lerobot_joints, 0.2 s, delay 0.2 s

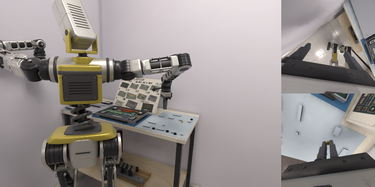R joints 54 110 -79 108 93 -64 -85, 248 -535 86, 0 -1 -100, 99 -10 0, 11. L joints 131 65 -112 114 -68 98 -133, 370 290 294, 0 0 -100, 0 -100 0, 110. Torso joints 366. Base. Camera -828 -76 427, 95 -24 -20, -24 -97 3
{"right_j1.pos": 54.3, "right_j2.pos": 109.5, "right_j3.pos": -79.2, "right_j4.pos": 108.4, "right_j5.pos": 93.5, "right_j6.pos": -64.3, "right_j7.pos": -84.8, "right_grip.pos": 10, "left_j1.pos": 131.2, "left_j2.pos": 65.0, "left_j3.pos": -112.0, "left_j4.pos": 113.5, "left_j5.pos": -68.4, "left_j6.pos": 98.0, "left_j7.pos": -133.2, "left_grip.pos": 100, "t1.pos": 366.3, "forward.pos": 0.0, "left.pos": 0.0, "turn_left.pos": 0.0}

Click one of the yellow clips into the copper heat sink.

{"right_j1.pos": 53.9, "right_j2.pos": 94.7, "right_j3.pos": -70.7, "right_j4.pos": 115.9, "right_j5.pos": 84.9, "right_j6.pos": -73.8, "right_j7.pos": -73.9, "right_grip.pos": 6, "left_j1.pos": 131.2, "left_j2.pos": 65.0, "left_j3.pos": -112.0, "left_j4.pos": 113.5, "left_j5.pos": -68.4, "left_j6.pos": 97.9, "left_j7.pos": -133.2, "left_grip.pos": 100, "t1.pos": 366.3, "forward.pos": 0.0, "left.pos": -0.1, "turn_left.pos": 0.0}
